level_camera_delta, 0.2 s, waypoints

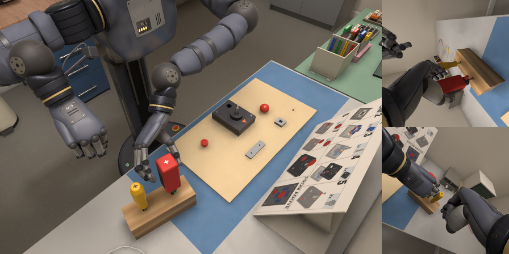R -221 474 342, 0 100 0, 70 0 -71, 0, tips 21 44 80, 17 47 124, 7 43 74, -10 40 67, -22 39 60. L -92 558 336, 41 68 -60, 86 -7 51, 57, tips 15 -10 125, 20 -83 126, 4 -82 126, -13 -83 122, -28 -85 109. Base. Camera 1585, -4 77 64, 100 5 0

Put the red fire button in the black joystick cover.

R500500500500500500501t500500500i499501501m500500500r500500500l500499501 L487477521500500500499t500500500i500499500m500500500r500500500l501500500 B500500500
